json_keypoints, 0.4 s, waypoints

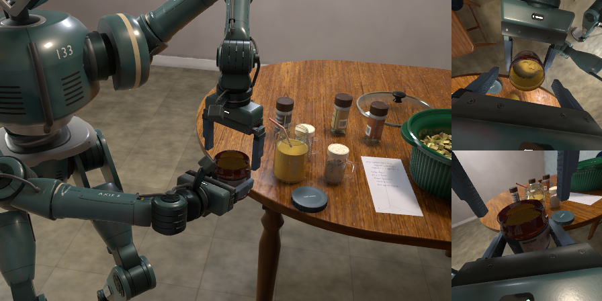R 413 305 102, -44 88 -18, 90 44 0, 80. L 414 305 163, 0 0 -100, -92 -38 0, 110. Camera 1099 -129 674, -72 44 -53, 51 86 3
{"right": {"points": [465.7, 199.2, 124.3, 368.5, 282.8, 102.6, 458.3, 327.2, 102.4]}, "left": {"points": [414.3, 305.2, 283.2, 353.8, 280.4, 163.5, 474.0, 329.9, 163.0]}}

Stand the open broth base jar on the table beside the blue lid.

{"right": {"points": [465.6, 199.0, 124.5, 372.7, 284.7, 102.9, 453.9, 324.9, 102.8]}, "left": {"points": [414.7, 304.8, 267.1, 354.3, 280.1, 147.2, 474.5, 329.5, 146.9]}}
